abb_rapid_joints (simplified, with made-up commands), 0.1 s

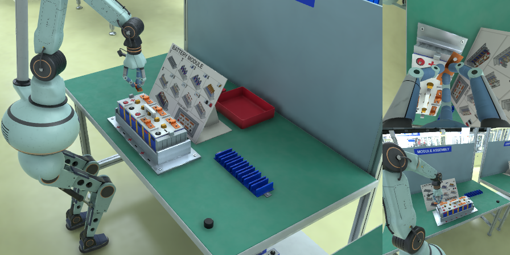R joints 44 0 121 10 53 -37, 253 -241 181, 0 2 -100, 97 -23 0, 11, tips 0 -13 146, 12 7 146, -12 7 146. Torso joints 206. Base. Camera -514 -1859 1153, 45 70 -56, 84 -54 0
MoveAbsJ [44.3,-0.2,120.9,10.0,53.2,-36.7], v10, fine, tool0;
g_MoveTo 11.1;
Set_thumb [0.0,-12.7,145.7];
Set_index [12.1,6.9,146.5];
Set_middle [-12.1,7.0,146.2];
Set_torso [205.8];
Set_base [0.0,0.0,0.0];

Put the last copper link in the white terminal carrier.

MoveAbsJ [52.2,1.8,118.4,9.9,54.9,-52.2], v400, fine, tool0;
g_MoveTo 0.0;
Set_thumb [0.0,-10.8,144.9];
Set_index [6.1,5.2,144.1];
Set_middle [-6.3,5.3,143.8];
Set_base [-0.1,-0.1,0.0];
